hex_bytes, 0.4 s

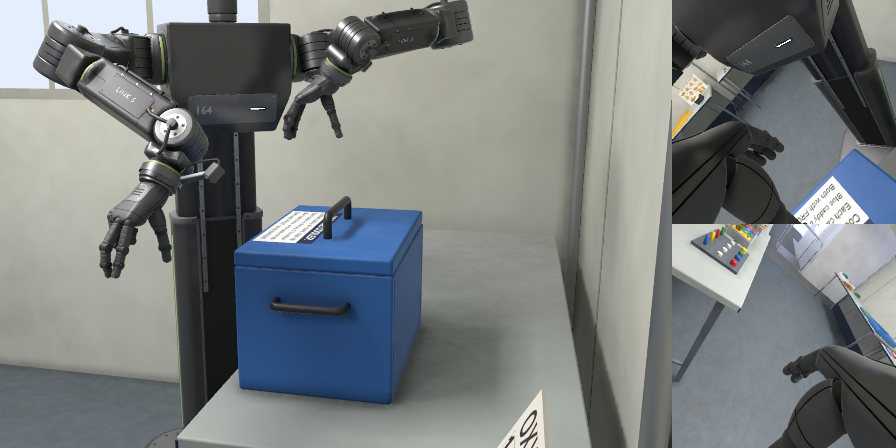R -286 303 1046, -3 100 -1, -59 -2 -81, 81, tips 13 -10 103, 20 89 104, 6 89 105, -8 33 56, -18 32 50. L -43 164 1482, 3 100 -3, 95 -4 -32, 81, tips 12 11 103, 18 -89 104, 3 -90 105, -11 -90 102, -23 -85 87. Base. Camera 580, 0 23 97, 100 0 0

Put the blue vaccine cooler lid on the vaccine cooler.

8048038048008008000008008008008008008008008008008008008008008008008077F0820800800800000800800800800800800800800800800800800800800800800800800
